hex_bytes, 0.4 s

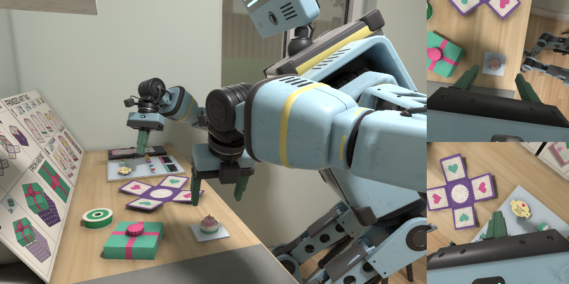R -231 245 898, -12 91 -40, -95 1 31, 0. L 10 244 547, -12 92 38, 96 1 28, 81. Base. Camera 337, 0 23 97, 100 -1 0

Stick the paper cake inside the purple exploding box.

800800800800800800FFF7F27EF84E8008008005B9800800800
